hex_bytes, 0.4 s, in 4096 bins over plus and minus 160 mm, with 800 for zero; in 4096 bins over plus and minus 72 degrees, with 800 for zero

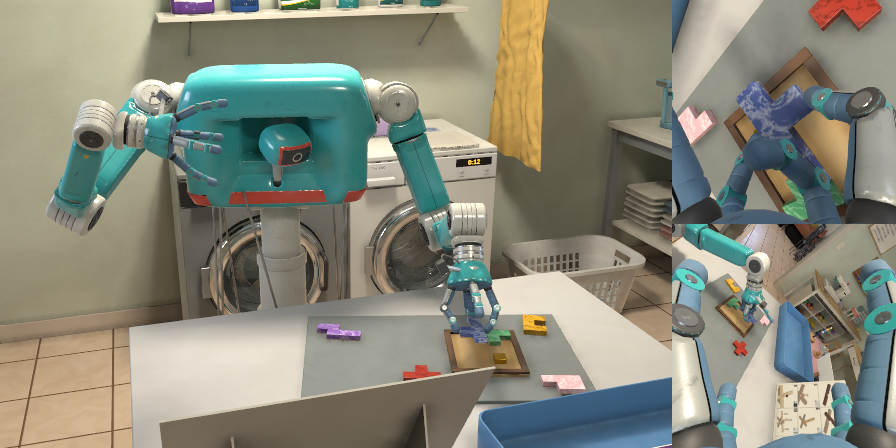R -221 323 1334, 98 19 11, 12 -8 -99, 126, tips 0 -73 123, 72 0 123, 0 72 123, -72 0 123. L 253 682 1296, -1 83 -56, -100 -1 1, 43, tips 0 29 123, 97 0 107, 0 -28 123, 17 0 79. Camera 765, 0 34 94, 100 1 0

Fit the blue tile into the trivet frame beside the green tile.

8008008008008008000008008008008008008008008008008008008006BD4DC86B7E37F3814C67800800800800800800800800800800800800
